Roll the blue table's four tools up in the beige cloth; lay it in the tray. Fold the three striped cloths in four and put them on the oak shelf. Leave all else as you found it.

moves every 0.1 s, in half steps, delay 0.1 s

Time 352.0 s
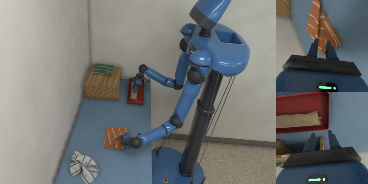C536 R519818693475597501503502400042e609785677 L495837560459564565534577445028e588783560

hold
hold
L497502509489498491500
L492504515478494483497
L492506517475492480500
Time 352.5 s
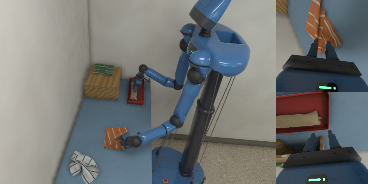C536 R519818693475597501503502400042e609785677 L494837562462572558540569440028e588783562

L494506514475492480500
L493504512475492480500
L493502510475492480500
L493504510475494480500
L493504510475494480497
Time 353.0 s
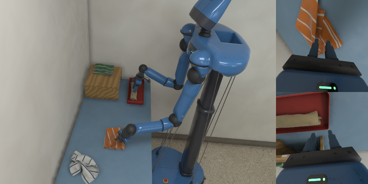C536 R519818693475597501503502400042e609785677 L492839565473588539555547431025e586783564

L493502510476492482500
L495502510476492482500
L494504508478494483500
L494506508481494485500
L492510509481494487500
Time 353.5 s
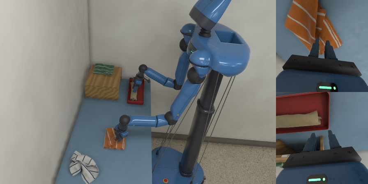C536 R519818693475597501503502400042e609785677 L490840568487598516565521427022e578781566

L492514509483494486500
L493516506483494486500
L495518504483496486500
L497518503489498491500
L495518506
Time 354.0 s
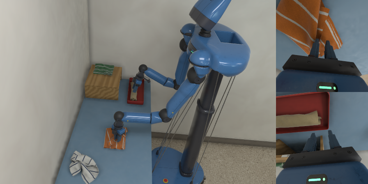C536 R519818693475597501503502400042e609785677 L488844569500600500570500429022e569778569

L495514506
L495508504
L497506503
L497506505
L497504505
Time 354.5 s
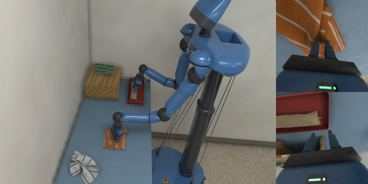C536 R519818693475597501503502400042e609785677 L487848571500600499571500429022e566777570

hold
L500500500
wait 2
L499500502
L495502504
L495504504
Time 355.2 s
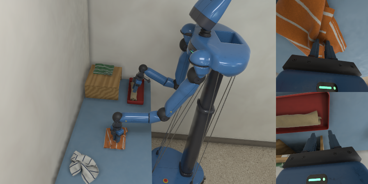C536 R519818693475597501503502400042e609785677 L487848571500600500570500429022e565777570

L499504502
L500504500
L500504500
hold
L500502500500500500496
hold
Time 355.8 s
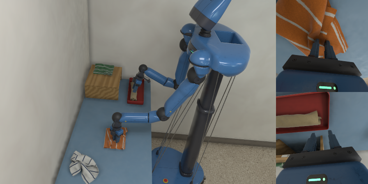C536 R519818693475597501503502400042e609785677 L486850572500600500570500429022e565776570

L498500501500500500493
L499500502
L499502502500500500495
L499502502
L499500502500500500497
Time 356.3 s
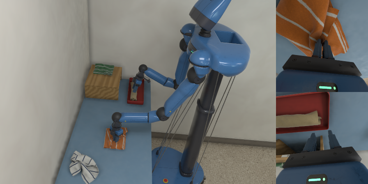C536 R519818693475597501503502400042e609785677 L486850572500600500570500429010e564776570

L497500503
L497502503500500500497
hold
L499502502
hold
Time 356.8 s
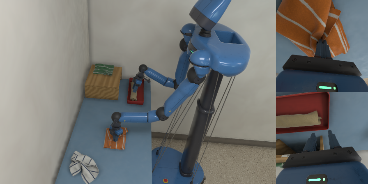C536 R519818693475597501503502400042e609785677 L485849573500600500570500429002e564776570

L497502503
hold
hold
hold
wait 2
L499488498503508503500
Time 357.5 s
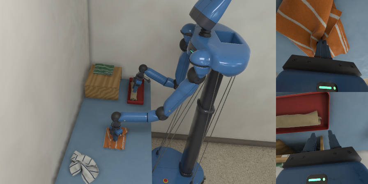C536 R519818693475597501503502400042e609785677 L485849573500600500570500429002e563775571

L501474496506514505500
L500472494506518507500
L498476492506520507500
L498478492508522506500
L498482492510526505500
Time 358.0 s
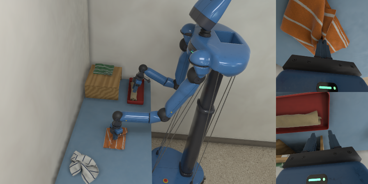C536 R519818693475597501503502400042e609785677 L484843572495600506559507419002e567777569

L495486491510528507500
L493486490510528507500
L493486490510528507500
L491488490510528507500
L491492490510526507500
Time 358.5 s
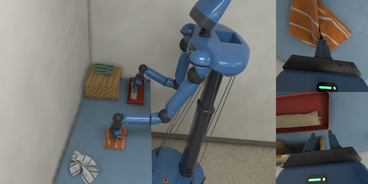C536 R519818693475597501503502400042e609785677 L483839569491598517535519408002e567777566

L493494490512526507500
L495498489512526505500
L492500488513522502500
L492502488515520502500
L494504487515520502500
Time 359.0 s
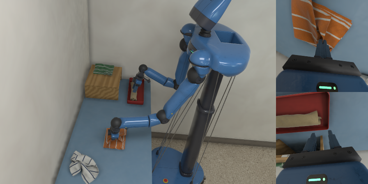C536 R519818693475597501503502400042e609785677 L481839566493595531511532406002e564775562

L492506488513520502500
L492508488513522502500
L492512488515522500500
L492512488515518500500
L495508491509512502500
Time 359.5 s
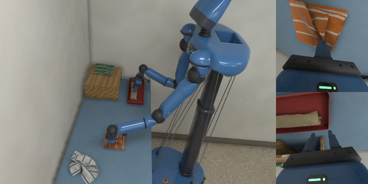C536 R519818693475597501503502400042e609785677 L478841563499589545492545411002e555770557

hold
hold
hold
hold
hold
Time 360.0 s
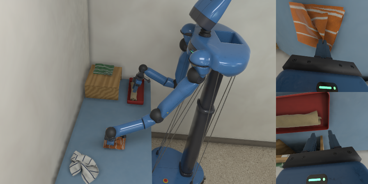C536 R519818693475597501503502400042e609785677 L478842562500588547489547412002e552767555

L501504496500508500500
L503508491500516500500
L503508489500518500500
L503508489500518500500
L503508489498518501500
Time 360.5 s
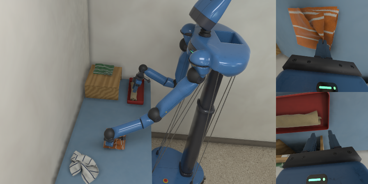C536 R519818693475597501503502400042e609785677 L479844560506588547478547415002e546763553

L505506488498516501500
L502502493500510500500
hold
hold
L502500499
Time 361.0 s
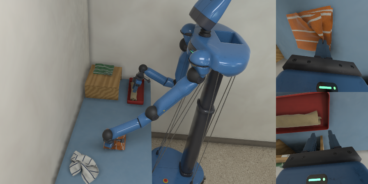C536 R519818693475597501503502400042e609785677 L479845558510588546471547416002e543759552

L502500501500500500510
L502500508500500500508
L504498513500500500518
L506496513
L505494509500500500528
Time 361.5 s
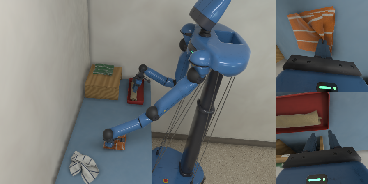C536 R519818693475597501503502400042e609785677 L480845560510588546471547416002e544761553

L502494506
L500492500
L500488492
R499500498 L499482484
R497500488499502498500 L497476476
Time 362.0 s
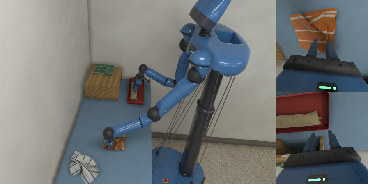C536 R519818692475597501503502400042e609785677 L480842559510588546471547416030e547763553

R493498475498502494497 L497472468
R485498456496502493500 L496470464
R478500440496502493500 L494470464
R472502425496500493500 L490470467493494506500
R467500416494500493500 L491470469487486514500
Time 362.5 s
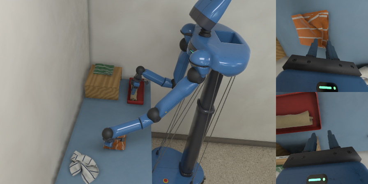C536 R515818681480598499501500400039e604785677 L478834551509589545471546416030e546761550

R465498410494502495500 L494472473486484517500
R467498410496502495500 L492470473486484517500
R468498412496502493500 L490468472486484517500
R467500416494502493497 L490466472486482515500
R469502424494502493500 L490466472486482515500
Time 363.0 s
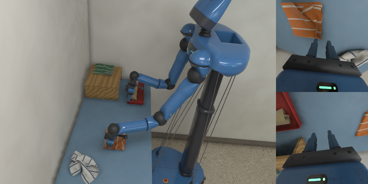C536 R505818657486599496499496400039e590783674 L476826543488594532479530407030e557770552

R472504427496502493500 L490466474486484517500
R475506428496502493500 L492466473486484517500
R475508430494500495500 L492464473486484517500
R473512431494500495500 L493462475486484517500
R473516431496502493500 L491460476486484517500
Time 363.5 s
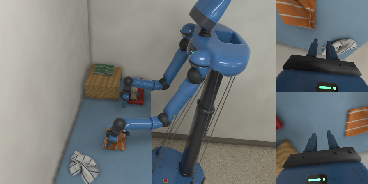C536 R497821634493599492497492400036e575777665 L473815534468594514493513401030e565775554

R473518429496502493500 L489460476486484515500
R473520429494502495500 L489460478487484514500
R473520431494502495500 L496476487492492509500
R477518436496502495500 L499492496497498503500
R486510458
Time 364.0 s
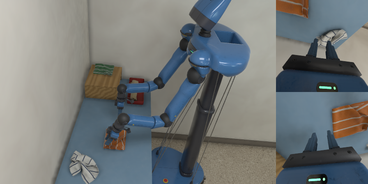C536 R490826617499599488495488401036e565771657 L471807530458591502502503400030e568777556

L500500500
R500500500498500501500
hold
hold
hold
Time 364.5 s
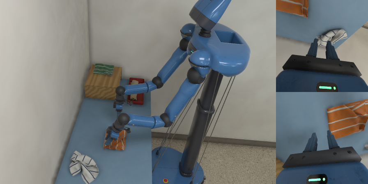C536 R489827613499599488494488401036e562768654 L471807530458591502503503400030e568777556

R500504500 L500504500
R500516500e498516501 L500518500e500518500
R500534500e498534501 L500534500e500536500
R500544500e500542500 L500544500e502544499
R500542500e500540500 L500542500e502542499
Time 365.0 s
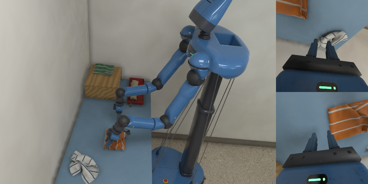C536 R489833613499599488494488401036e562772654 L471813530458591502503503400030e568780556

R500538500e500538500 L500538500e500540500
R500524500e500532500 L500524500e498532499
hold
hold
hold
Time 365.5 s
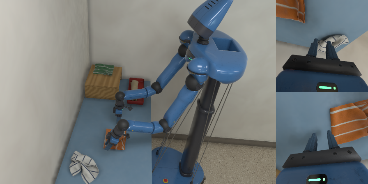C536 R489839613499599488494488401036e562781654 L471820530458591502503503400030e568789556

hold
hold
R496504480
R493508460
R489508457
